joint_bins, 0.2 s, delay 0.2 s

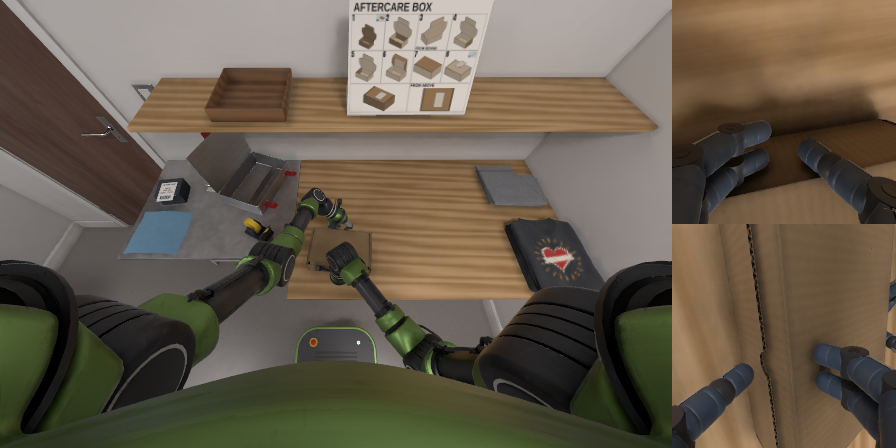R joints -37 -7 101 8 -99 42, 406 -12 103, 52 0 -85, 85 -8 52, 44, tips 0 -31 146, 12 30 146, -12 31 146. L joints -14 30 41 53 -76 70, 593 -26 67, 5 -21 -98, -28 -94 19, 20, tips 0 19 145, 12 -18 146, -12 -18 147. Torso joints 777. Base. Head 0 60. Camera 101 0 966, 50 0 -87, 0 -100 0

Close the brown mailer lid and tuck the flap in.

128 128 124 129 131 127 85 128 128 128 128 127 129 128 128 128 128 128 128 128 128 128 41 128 128 128 128 128 128 128 128 128 128 128 128 128 128 128
